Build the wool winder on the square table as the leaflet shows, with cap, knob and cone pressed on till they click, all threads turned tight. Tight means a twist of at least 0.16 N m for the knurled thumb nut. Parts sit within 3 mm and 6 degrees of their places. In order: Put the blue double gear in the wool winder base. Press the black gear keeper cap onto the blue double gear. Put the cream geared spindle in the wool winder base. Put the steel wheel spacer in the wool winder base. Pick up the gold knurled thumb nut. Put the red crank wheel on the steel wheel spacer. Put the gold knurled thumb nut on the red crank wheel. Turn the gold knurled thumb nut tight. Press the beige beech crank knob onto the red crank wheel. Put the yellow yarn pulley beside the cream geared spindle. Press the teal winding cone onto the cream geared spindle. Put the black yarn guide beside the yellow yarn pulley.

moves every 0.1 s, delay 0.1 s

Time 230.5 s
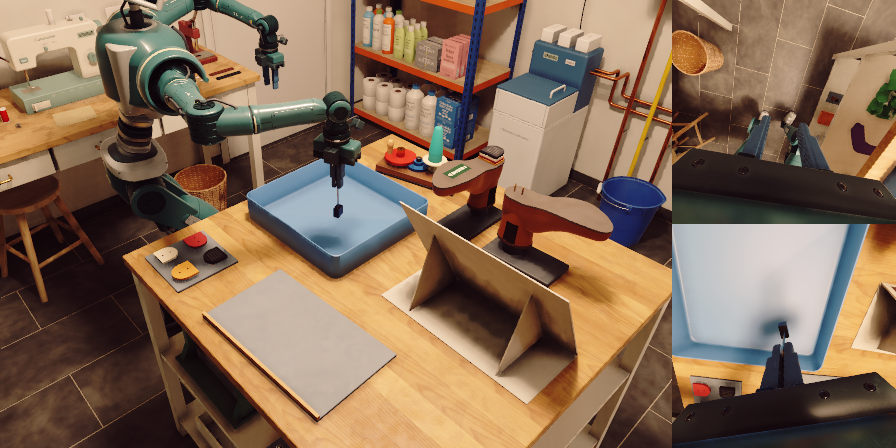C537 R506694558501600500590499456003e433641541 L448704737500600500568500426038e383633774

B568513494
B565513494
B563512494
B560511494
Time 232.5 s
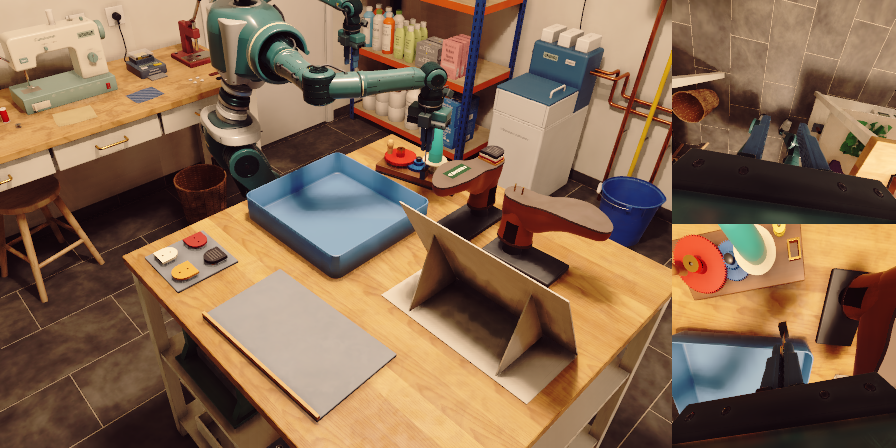C537 R566694602501600500587499451003e492641590 L518704785500600500564500423038e456633825

R509500508
R519499517500501500500
R529499525500502501500
R536499530
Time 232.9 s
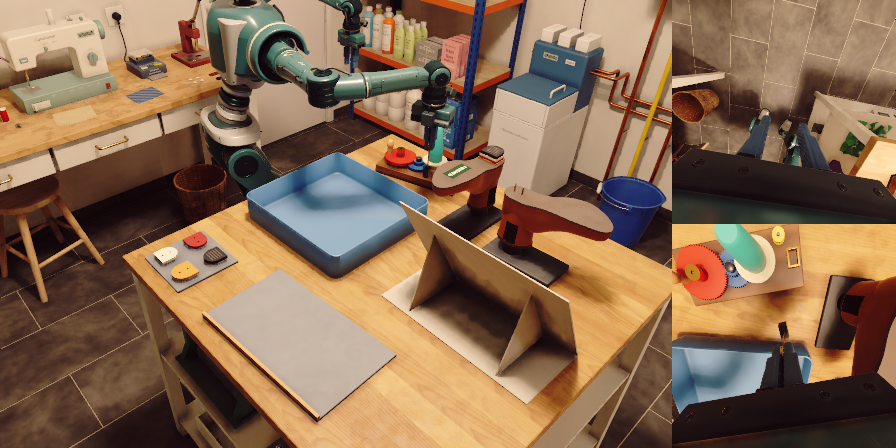C537 R570694606501600500587499451003e497645592 L518704785500600501564500423038e456633825

R539500533500502500500
R539500533
R535504530499502500500
R530508525
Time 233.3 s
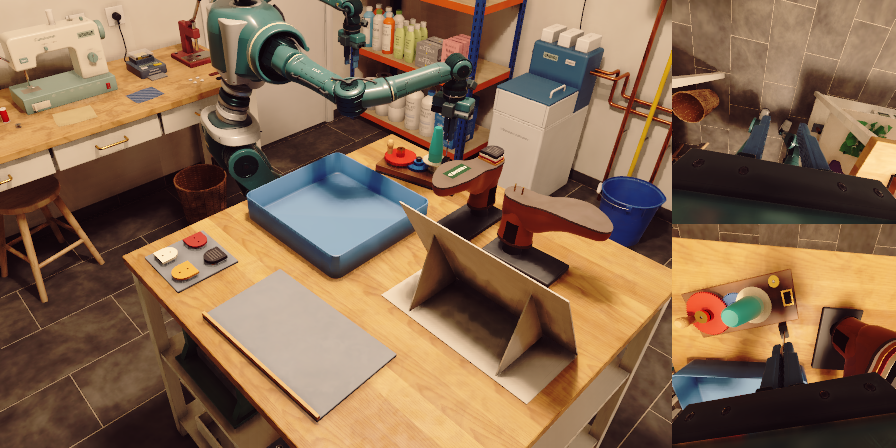C537 R587694619500600501586501448003e515655606 L518704785500600501564501423038e456633825

R520514516500501499500
R510516507
R503511502
hold
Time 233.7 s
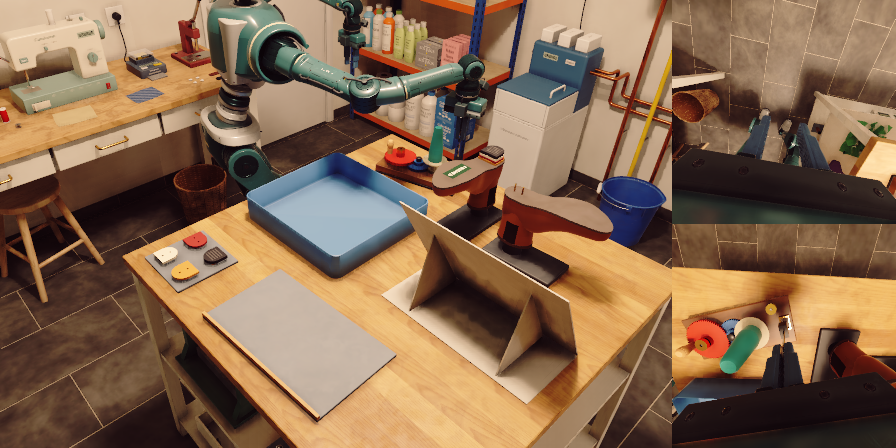C537 R596699627500600501585500447003e523658616 L518704785500600501564500423038e456633825

hold
hold
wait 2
R500500499
R499500499
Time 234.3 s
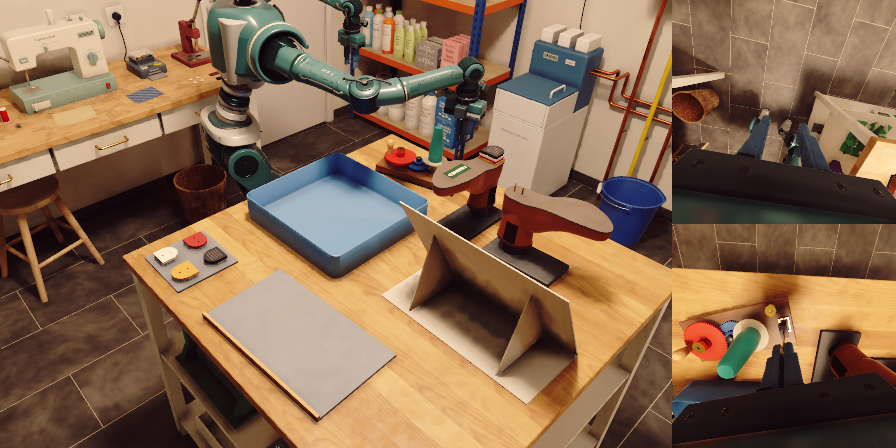C537 R596700627500600501585500447003e523659616 L518704785500600500564500423038e456633825

hold
hold
hold
R501506499
R502512498
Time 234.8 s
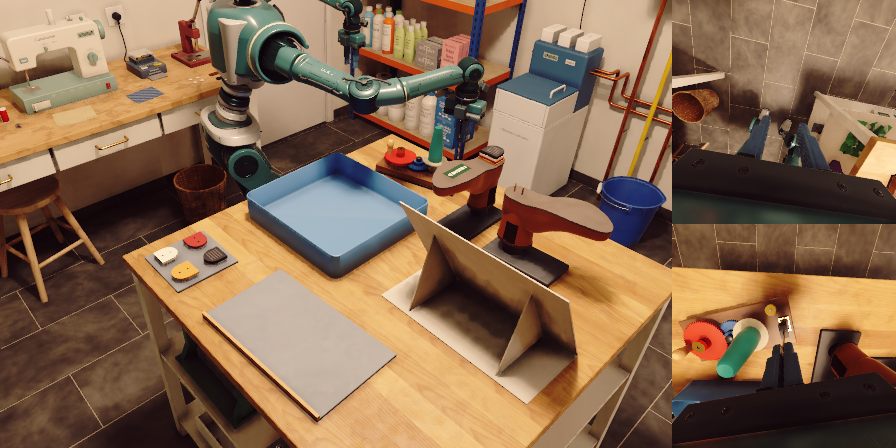C537 R596700627500600501585500447003e523659615 L518704785500600500564500423038e456633825

R502515499
R501513500
R500510500
R500507500
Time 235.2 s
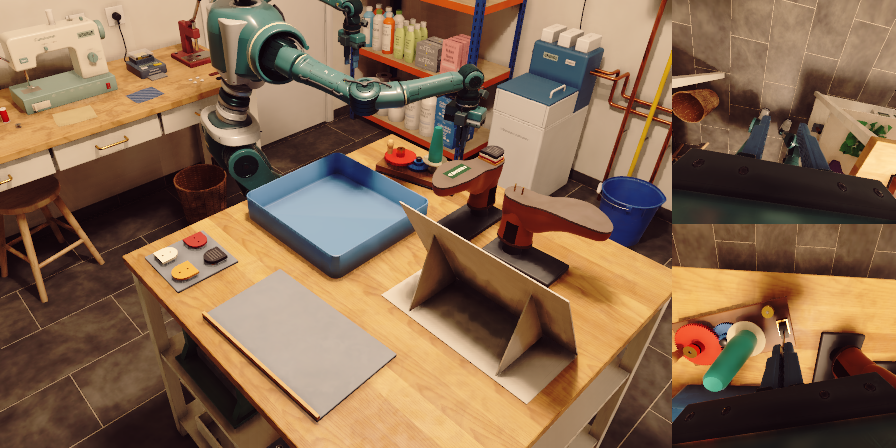C537 R597705627500600501585500447003e523660616 L518704785500600500564500423038e456633825

R500504500500501500500
hold
hold
hold
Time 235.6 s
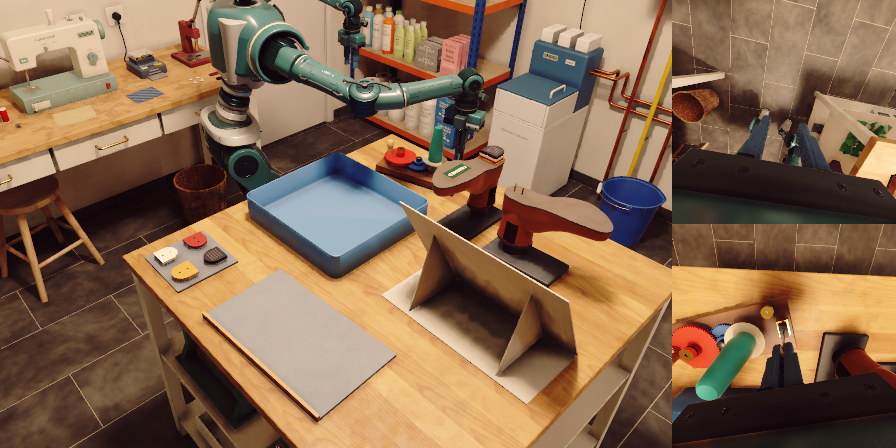C537 R596708626500600501584500446003e523661616 L518704785500600500564500423038e456633825

R501502500
R501505500
R500506500
R500506501500500500515
hold
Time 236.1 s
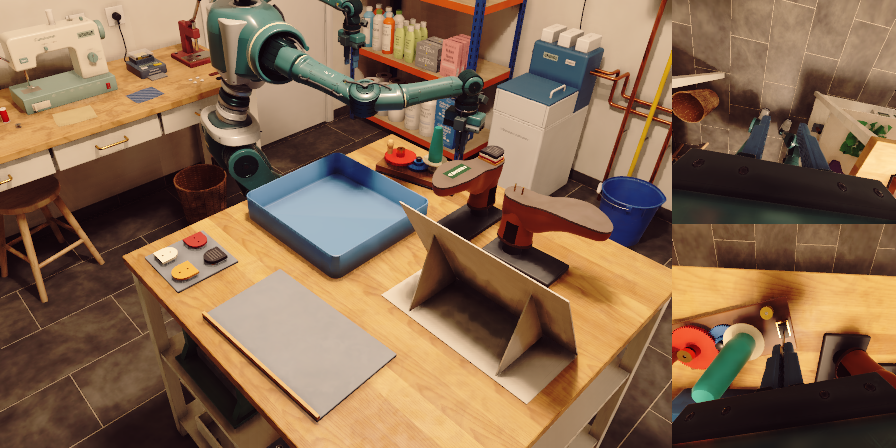C537 R596709626500600501584500446003e523662616 L518704785500600500564500423038e456633825

R500501500
hold
R500498500
R500487500
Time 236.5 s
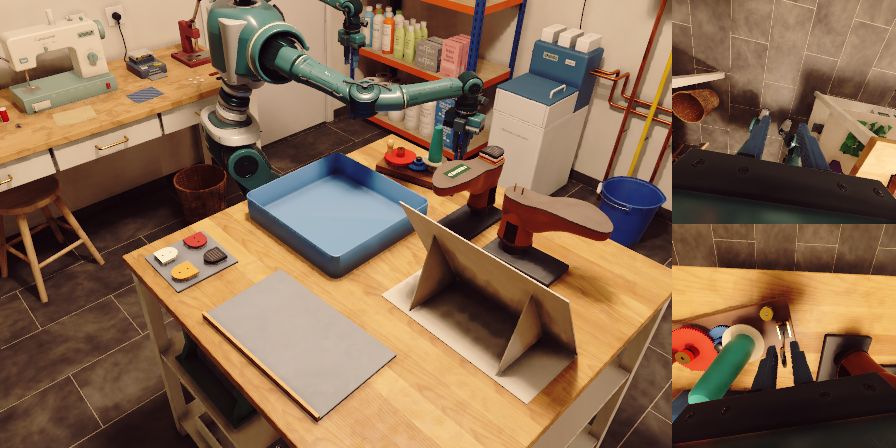C537 R596710627500600501584501446018e523662616 L518704785500600500564500423038e456633825

R500474501
R497461504
R493453508
R488451512
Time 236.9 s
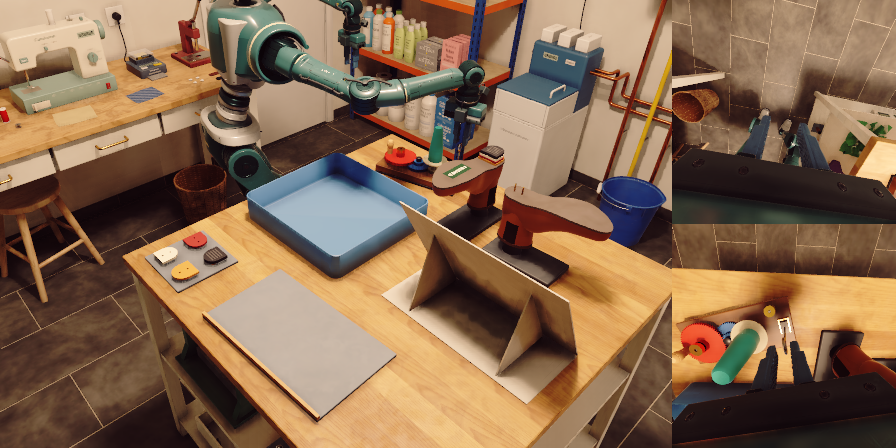C537 R596700627500600501584501446018e523658616 L518704785500600500564500423038e456633825

R484452517
R483453519500500500500e499484497
R484454519e499476496
R486461516e498472496 Le500501500
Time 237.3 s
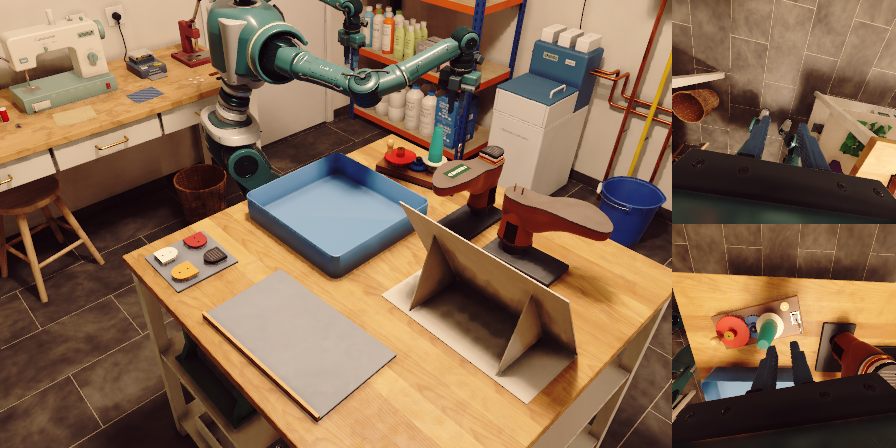C537 R590678634500600501584500446018e523652614 L518704785500600500564500423038e456633825

R489470512500500500500e497474497
R493484507e498485498
R498495502e500495500
Re501500501
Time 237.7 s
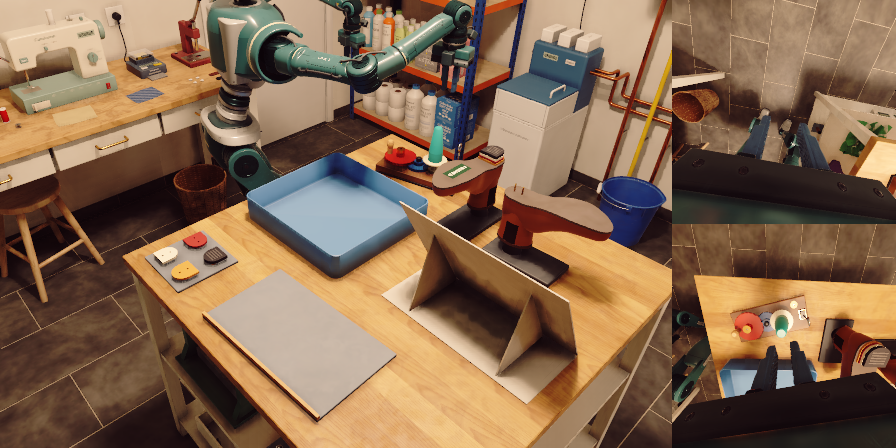C537 R585665640501600500584500446018e522642613 L518704785500600500564500423038e456633825

hold
hold
hold
hold
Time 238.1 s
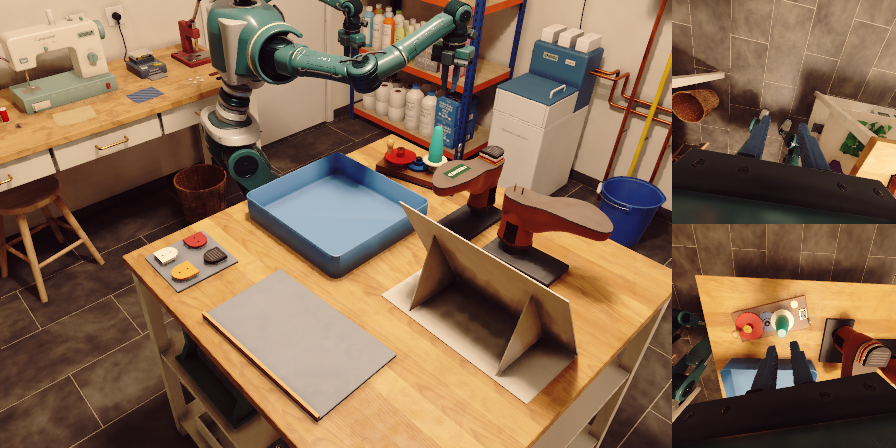C537 R585665639500600500584500446018e522642613 L518704785500600500564500423038e456633825

hold
hold
hold
hold
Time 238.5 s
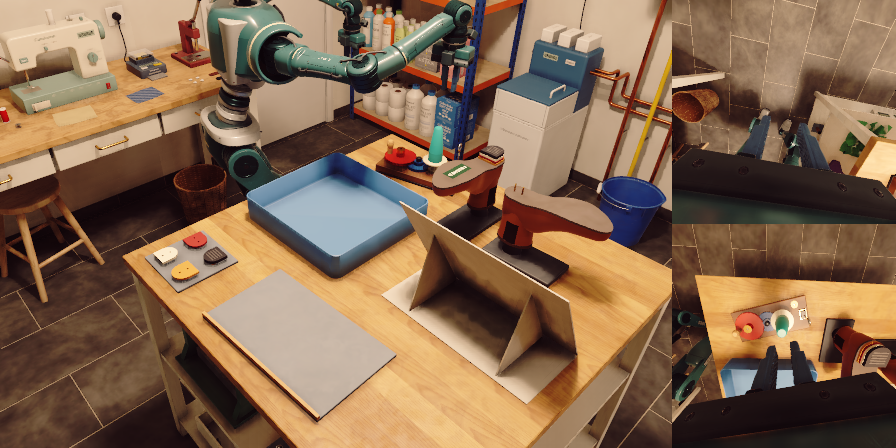C537 R585665639500600501584500446018e522642613 L518704785500600500564500423038e456633825

hold
hold
hold
hold
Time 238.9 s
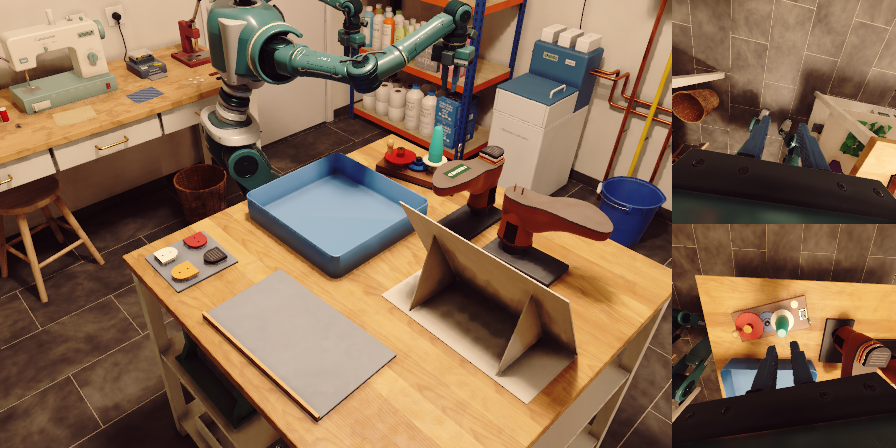C537 R585665640500600501584500446018e522642613 L518704785500600500564500423038e456633825

done
